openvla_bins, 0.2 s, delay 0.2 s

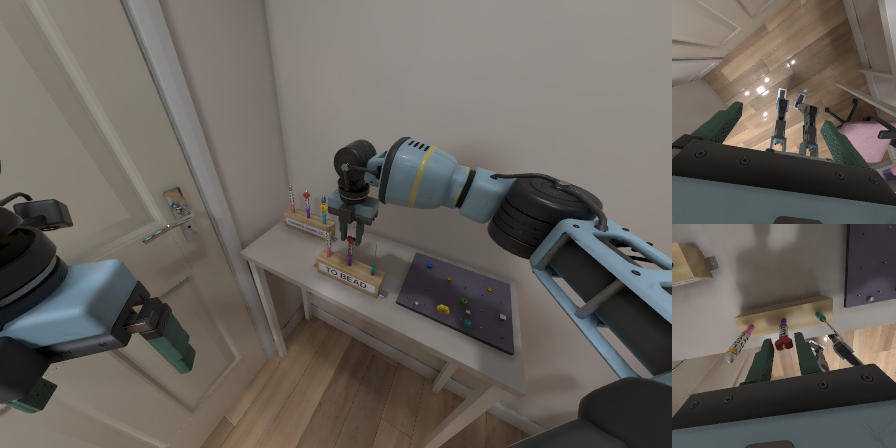R 40 36 584, 0 80 60, 88 28 -37, 30. L -210 143 212, 0 80 60, 97 -15 20, 110. Base. Camera 1338, 0 -80 -60

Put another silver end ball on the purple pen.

128 126 127 128 128 128 85 128 128 128 128 128 128 255 128 128 128
